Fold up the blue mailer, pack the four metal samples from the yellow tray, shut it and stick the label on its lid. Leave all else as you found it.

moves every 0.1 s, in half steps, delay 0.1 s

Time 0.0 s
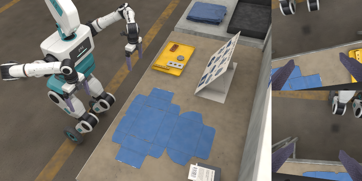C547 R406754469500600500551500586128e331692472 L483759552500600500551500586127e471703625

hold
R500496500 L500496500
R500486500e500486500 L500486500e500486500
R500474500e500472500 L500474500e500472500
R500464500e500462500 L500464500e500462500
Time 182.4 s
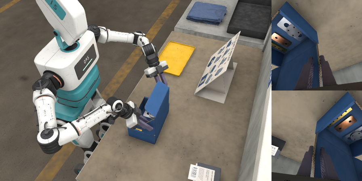C547 R503757425557581508486500599040e404698374 L528757481533581452582500557039e490730581

R500500500500500500500
hold
hold
hold
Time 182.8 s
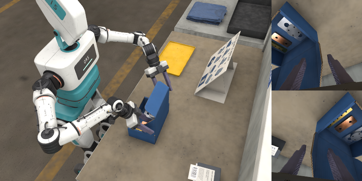C547 R503757425557582508486501599061e404698374 L528757481532582452582501557060e491730581

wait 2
R498498499 L499498502
R483476496500498500500 L491476514500502500500
R463448492 L481448531
R455434486503504503500 L479434542501496504500
R458434481508516508500 L484436543500484510500
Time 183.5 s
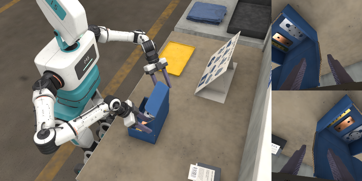C547 R498750423557582508485500599061e398695373 L525749486532582452582501557060e491726585

R477454475516538515500 L502454534499462521500
R497478470523558519500e521474509 L522478523497442530500
R509492469526570521500 L530492515498432533500
R511494469526572523500 L530494515498428535500
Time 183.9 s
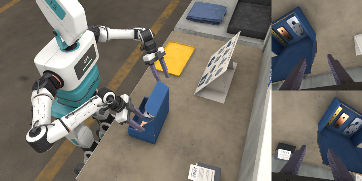C547 R494741417548588501526485595061e400690374 L528741493532588464552516584060e494722580

R511494469528572522500 L528494514498426535500e519458467
R509494469526572523500 L528496514498428535500e518438479
R515502478525566527500 L526502504503434536500e515440470
R524514490524556531500 L524514490505444540500e515448449
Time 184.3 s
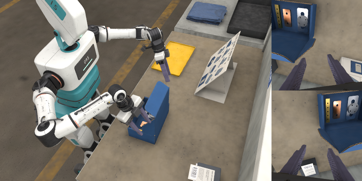C547 R496740411533594498570477568061e410687378 L533740496524594477502523597060e498711573

R534530504521536534500 L520528473511464538500e512456429
R539540517517516535500 L517538459515486536500
R531532517510504526500 L508530465510496526500
R514514507505500511500 L502514483
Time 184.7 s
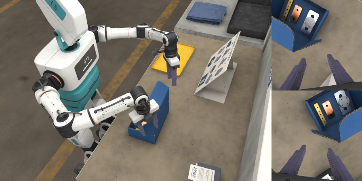C547 R503746413507599507588490547061e428689389 L537746489499599489475510596060e499704554

hold
L498498500500502498500
hold
L502502500
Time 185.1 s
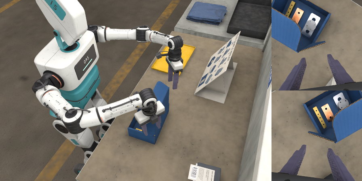C547 R504747413505600509588491547061e428689390 L537747488497599490475509596060e499704554

hold
R501502504500500502500 L497502497501500504500
R502508518506500515500 L488510484506500515500
R502514533510500524500 L479516474510500524500
